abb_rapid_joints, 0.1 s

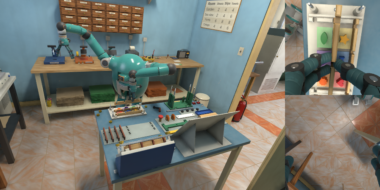R joints 29 144 -8 78 -38 101 85, 373 -481 407, 0 0 -100, 0 100 0, 126, tips 0 -75 146, 12 74 147, -12 74 147. L joints 120 69 -90 123 -76 79 112, 402 152 126, -4 2 -100, 81 58 -2, 1, tips 0 10 145, 12 -8 146, -12 -8 146. Torso joints 418. Base. Camera 1600 472 805, -88 -17 -45, -24 97 9
T_ROB_R: MoveAbsJ [29.1,144.2,-7.8,78.2,-38.1,100.7,84.9], vmax, fine, tool0;
T_ROB_R: g_MoveTo 126.1;
T_ROB_R: Set_thumb [0.0,-74.9,145.6];
T_ROB_R: Set_index [11.5,73.6,146.7];
T_ROB_R: Set_middle [-11.5,73.6,146.7];
T_ROB_L: MoveAbsJ [119.9,69.0,-90.0,122.7,-76.0,78.9,112.2], vmax, fine, tool0;
T_ROB_L: g_MoveTo 0.8;
T_ROB_L: Set_thumb [0.0,9.9,144.7];
T_ROB_L: Set_index [11.5,-7.6,146.3];
T_ROB_L: Set_middle [-11.5,-8.4,146.2];
Set_torso [418.5];
Set_base [0.0,0.0,0.0];

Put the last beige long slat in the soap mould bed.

T_ROB_R: MoveAbsJ [29.2,144.2,-7.8,78.2,-38.1,100.7,84.9], vmax, fine, tool0;
T_ROB_L: MoveAbsJ [119.5,64.7,-89.9,127.3,-77.6,76.7,121.0], vmax, fine, tool0;
T_ROB_L: g_MoveTo 0.3;
T_ROB_L: Set_thumb [0.0,-9.4,134.3];
T_ROB_L: Set_index [11.5,7.8,139.2];
T_ROB_L: Set_middle [-11.5,6.6,138.6];
Set_base [0.0,-0.1,0.0];
